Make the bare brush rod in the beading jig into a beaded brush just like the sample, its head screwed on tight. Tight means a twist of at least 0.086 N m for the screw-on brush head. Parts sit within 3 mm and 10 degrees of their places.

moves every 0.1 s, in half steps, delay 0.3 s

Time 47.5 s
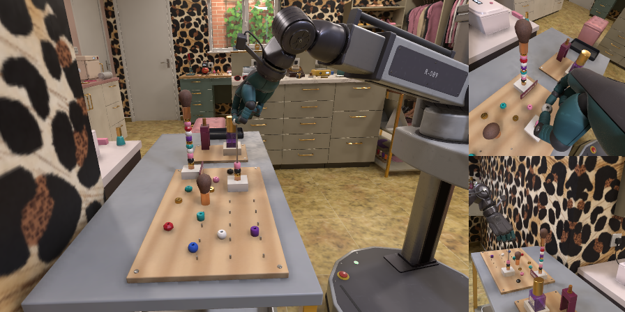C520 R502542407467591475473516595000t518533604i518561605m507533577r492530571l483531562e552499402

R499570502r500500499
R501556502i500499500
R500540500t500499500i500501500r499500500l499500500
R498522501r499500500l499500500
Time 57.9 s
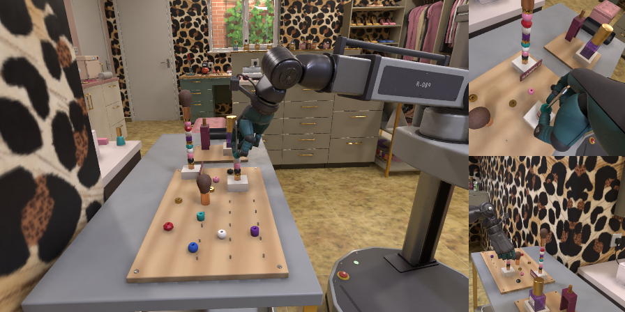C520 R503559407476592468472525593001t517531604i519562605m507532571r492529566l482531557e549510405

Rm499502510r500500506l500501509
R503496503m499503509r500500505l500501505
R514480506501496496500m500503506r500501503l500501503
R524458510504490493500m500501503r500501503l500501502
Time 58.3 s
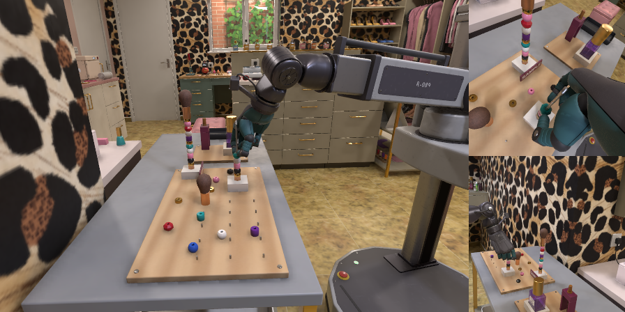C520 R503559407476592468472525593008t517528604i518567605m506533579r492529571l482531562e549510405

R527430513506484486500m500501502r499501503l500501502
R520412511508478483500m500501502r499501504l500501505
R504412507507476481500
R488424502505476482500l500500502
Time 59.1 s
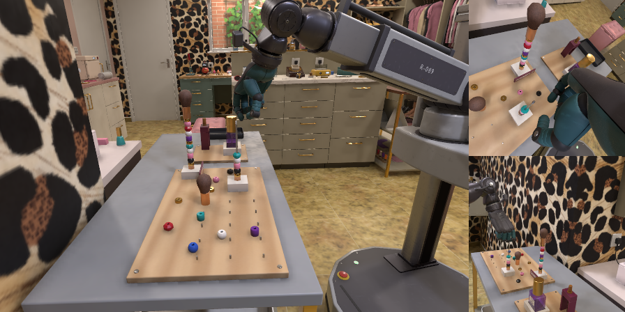C520 R507535409500596471456526586010t517527605i518568606m506536587r491531579l482532570e545487407

R417530479506482486500
R411548474505484488500
R411558474
R415564475
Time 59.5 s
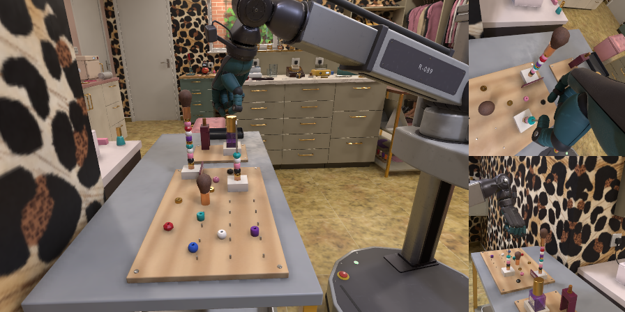C520 R494536406513596476448527581010t517527605i518568606m506537587r491531579l482532570e528487403

R423570473
R431574471
R445574470
R464572469
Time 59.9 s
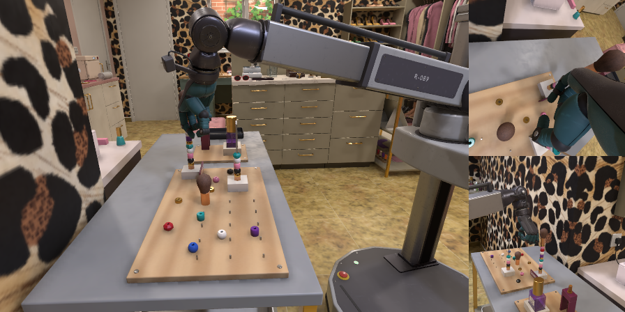C520 R476549401517596477446528579010t517527605i518568606m506537587r491531579l482532570e509497398

R489570470
R507566473
R515556479
R512544486
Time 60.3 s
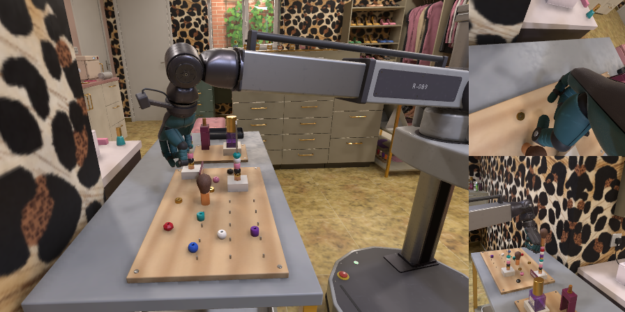C520 R468564394516596477446528579010t517527605i518568606m506537587r491531579l482532570e502510392

R507524494
hold
hold
R498514499
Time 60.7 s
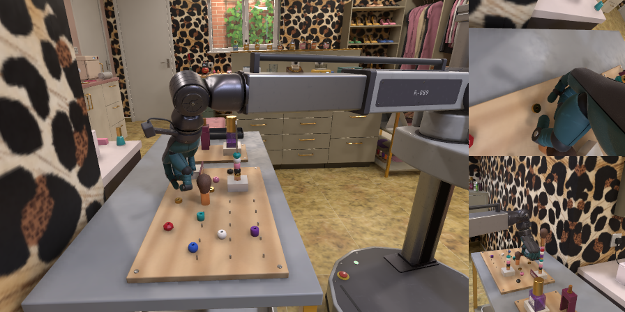C520 R471574391516596477446528579010t517527605i518568606m506537587r491531579l482532570e504518389

R495528497
R494532495
R497528497t500502499i500498499
R498518499t500505499i500495499
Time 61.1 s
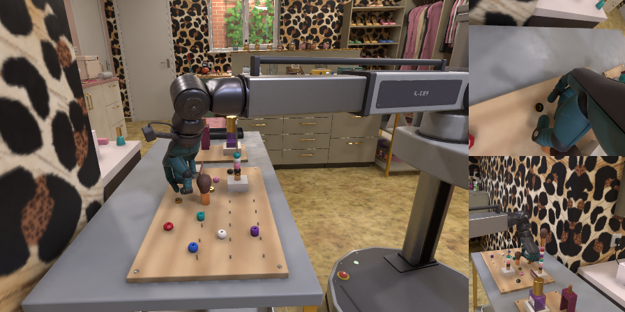C520 R470576390516596477446528579010t517527605i518568606m506537587r491531579l482532570e504521389

R499512498
R499510498i500497501
Rt500502500i500497501
Ri500497501
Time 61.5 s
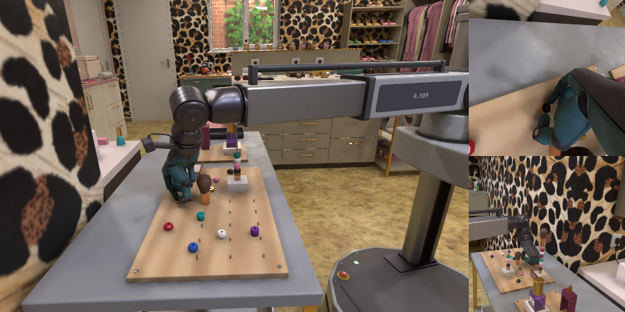C520 R470580390515596477446527579003t517531604i519561602m506537587r491531579l482532570e503524389

R500506500t501500500i500501502r500500499
Rt501503498i500499500m500499497r500499496l501500498
Rt501505497i501497499m500498496l502499496
Rm500498496r501499496
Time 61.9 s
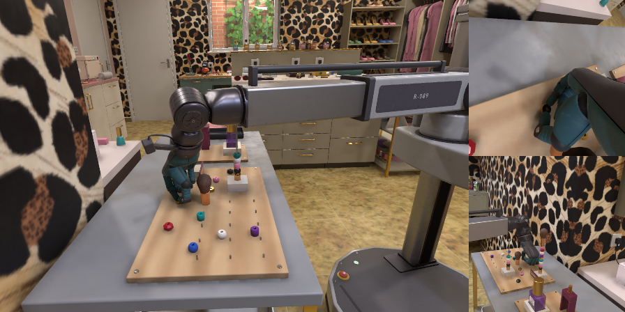C520 R470580390515596477446528579000t517532604i519558602m506537587r491531579l482532570e504524389

Rm500498496r501499496l502499496
Rt499503498i500496499m500498496r500499496l501499496
Rt499502498m500499496r500499496l501499496
R498504501m500499496r500499496l501499496
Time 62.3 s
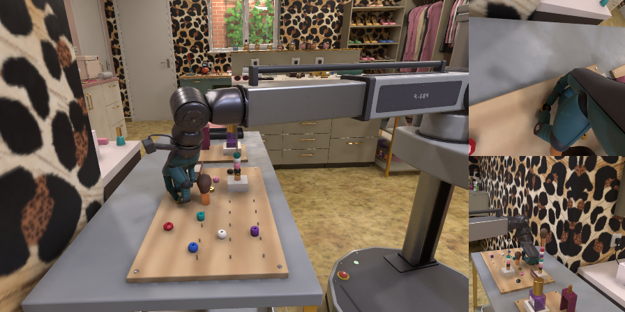C520 R470580390515596477445528579000t519534604i520559602m506534582r492530575l483531566e504524389

R497494503i500497499m500499496r500499496
R495480504499502498500t499501498m500499496r500499496l500500498
R492454507498504499500m500499496r500499496
R491432511498508499500m500499496r500499496l500501499
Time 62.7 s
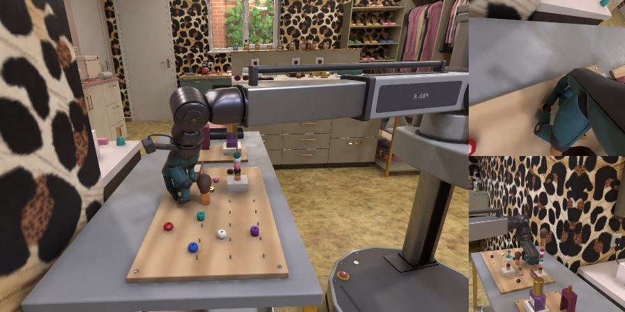C520 R470579390516596477446528579000t518534604i519559603m507533577r492529570l484530560e503523389

R491414519498512499500t500504498i501495498m500500496l500501499
R496402522497514497500i501495499r500500497l500501499
R507398523495516497500
R521402521495516497500r500501498
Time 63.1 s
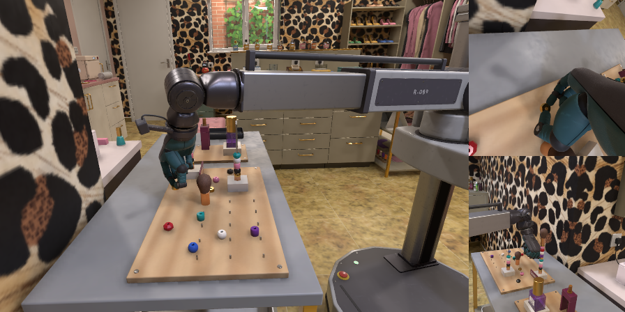C520 R468564393515595474451530582000t518534604i519559603m507532571r492528566l483530558e501512391

R540410522495518497500t499503497
R556418521495518497500
R571428523495518497500r499501498
R582440524494518495500
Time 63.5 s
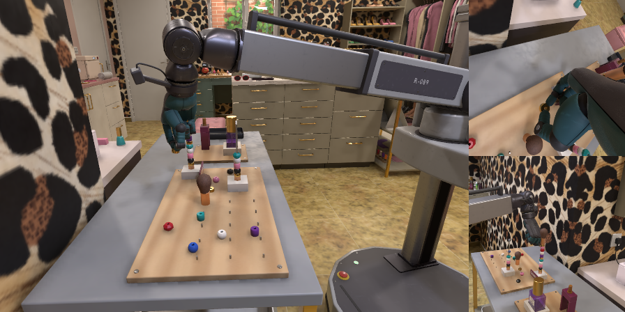C520 R472546396513594470461533586000t518534605i519559604m507532571r492528565l483531557e503494395

R590456528494518495500
R593472533495516497500
R589490534497512497500
R576504532497510497500
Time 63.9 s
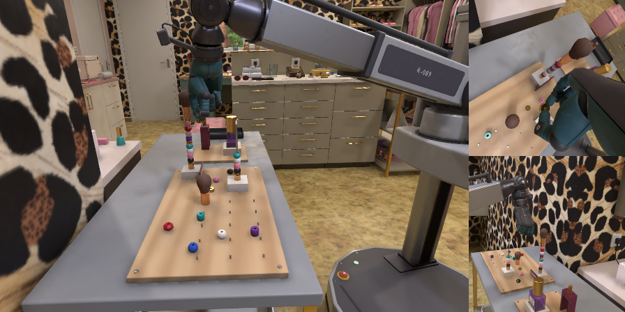C520 R489533401510593464473537589000t518534605i519559604m507532571r492529565l483531557e518483401

R553516524
R528520517499504498500
R511514507
hold
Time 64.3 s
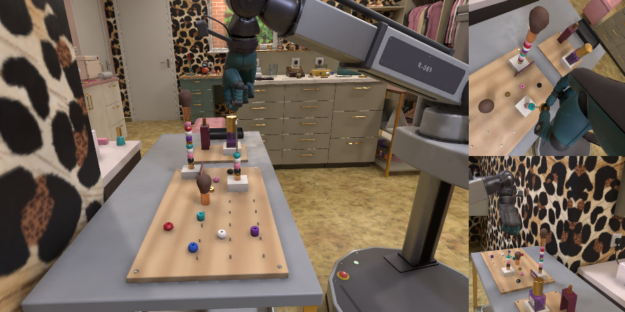C520 R505533406508592462480539590000t518534605i519559604m507532571r492529565l483531557e533483407

hold
hold
hold
hold
R499502502
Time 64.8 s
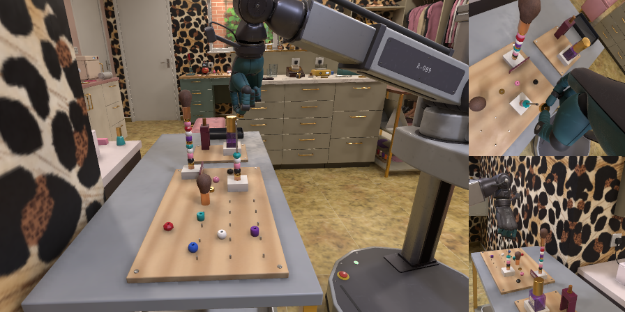C520 R506534407508592462481539590000t518534605i519559604m507532571r492529565l483531557e534484407

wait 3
R496500499
R493500498
R489502499
R487504500
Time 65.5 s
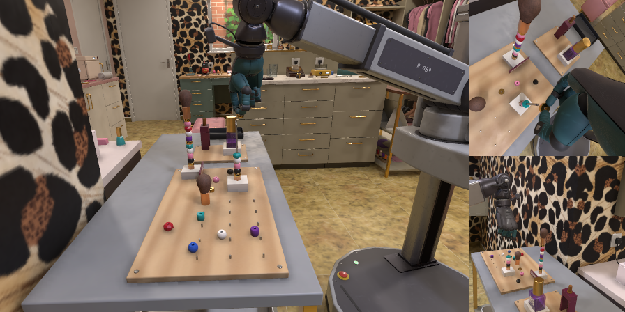C520 R506534407508592462481539590000t518534605i519559604m507532571r492529565l483531557e534485407

R490506501
R494508500
R498510501
R500512500
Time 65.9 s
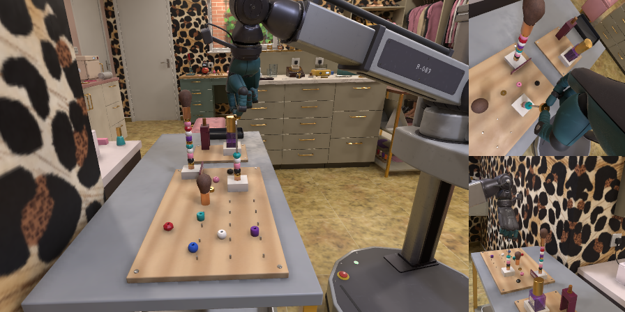C520 R504535407508592462481539590000t518534605i519559604m507532571r492529565l483531557e532485407

R498512501
R498510501
R499508502
Rt498502497i501495497m500500501
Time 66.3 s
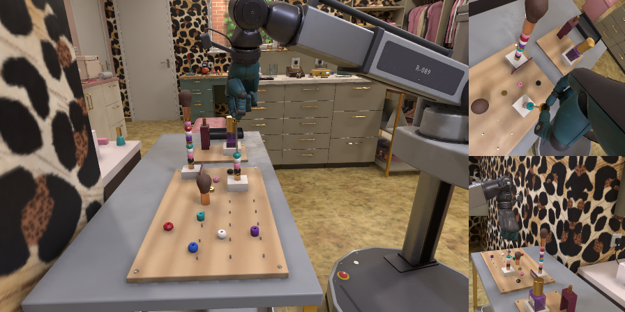C520 R504538407508592462481539590000t518534605i519559604m507532571r492529565l483531557e532487407

hold
R498500501
hold
R498506501499500504500l501500502
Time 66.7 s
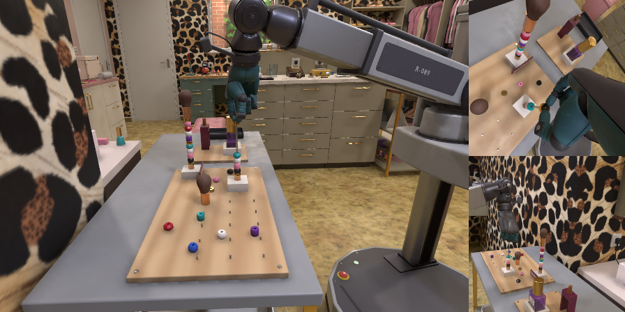C520 R504539407508592462481539590000t518534605i519559603m507532571r492529565l483531557e532488407

R500514500496500514500t499502498
R501518502494500523500i500496498m500501501r500501500
R501518502493500531500m500501502l501500503
R501518502493500533500
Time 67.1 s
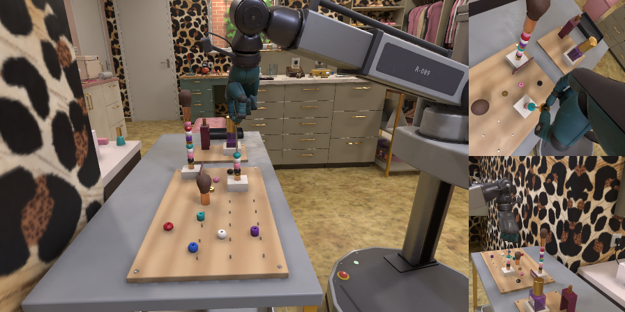C520 R504540406502592460478539589000t517534605i519558603m507532571r492529565l483531557e534489408

R502520501492500529500m500500502r499500500
R500532500494500521500
R498552501
R498560501t499501499i500498499r500500499l500500501
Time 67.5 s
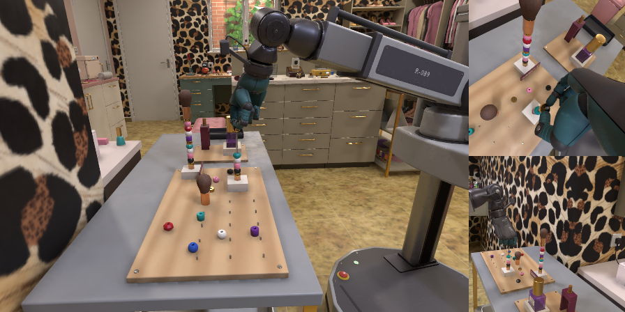C520 R503543406485589456471538588000t517534605i519558603m507533573r492530566l483531559e546495410

R498552501t501500500i500499500m500500499l500500499
R498534501t500499500i500501500
R499516502l501500500
Rt500498500i500502500
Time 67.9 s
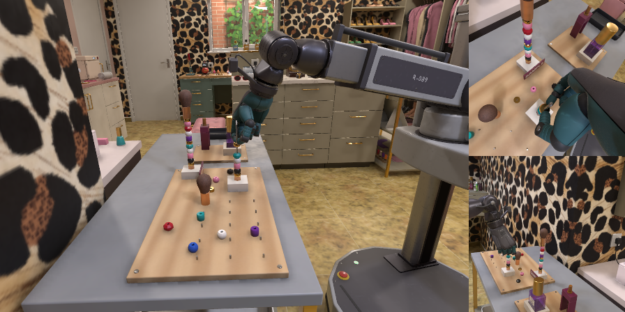C520 R503554406481587455469538587000t517534605i519558603m507533574r492529567l483531559e548505411

Rt500498500
Rt500495501i499505501m500500502r500500501l500500502
Rt500495500i499507501m500500506r500500505l500499505
Ri499506501m500500507r500500506l500501509
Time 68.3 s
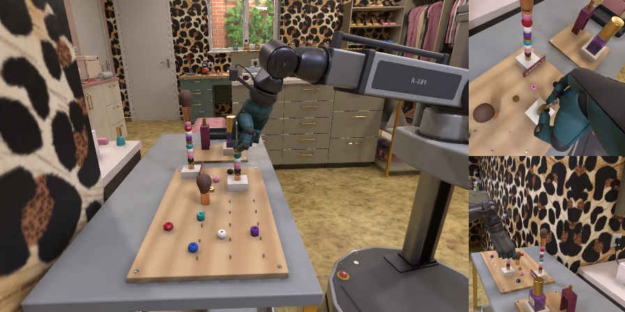C520 R503556407481587455469538587000t518532605i519560603m507533573r492529567l483531558e549507411

Rt500499499m500500506r500500505l500501507
R509494502501496502500i500501501m500501505r500501503
R526482505501492502500r499501503l500501503
R544466500501486504500m500501503
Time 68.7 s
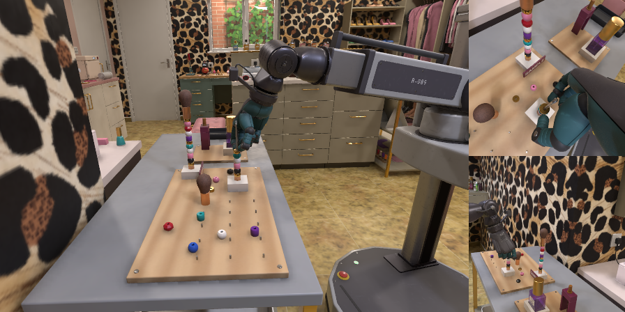C520 R503556407481587455469538587008t518527605i518567604m507533581r492529574l482531566e548507411

R552454487502478506500m499503504r500501503l500501502
R551446468504470507500l500501502
R542444452504466507500r500501501l500501502
R529448443502466508500m500501501
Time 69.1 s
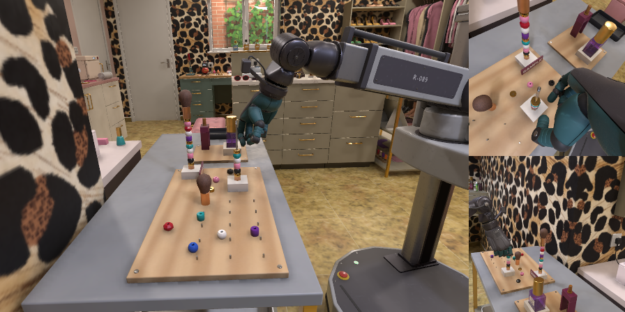C520 R513548405483587454457535583009t518527605i518568605m506535585r492531577l482532569e558502412

R519458438502466506500l500500501
R507478439502466506500
R499498440502468508500
R494520443500470508500
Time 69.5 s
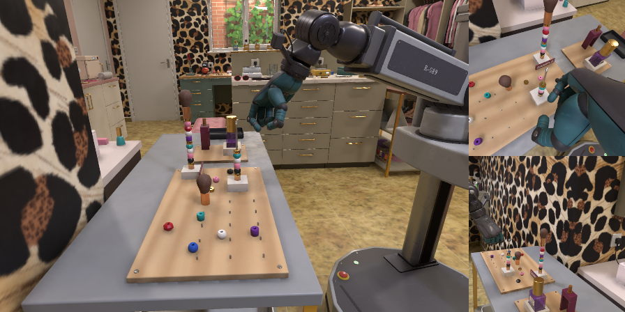C520 R519539394489588454438530573010t518527605i518568605m506536587r491532578l482533570e566495407

R488540447500468508500
R485554450502464508500
R482562455502462508500
R482568460503464510500
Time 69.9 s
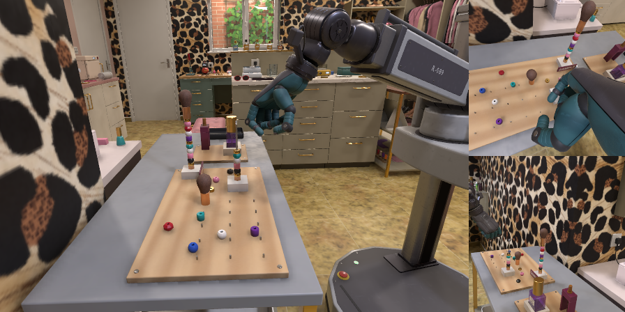C520 R518542382495589454422525557010t518527605i518568605m506536587r491532578l482532570e566498401

R482574460503464510500
R481580458502464508500
R479586458502466508500
R480580462500472508500
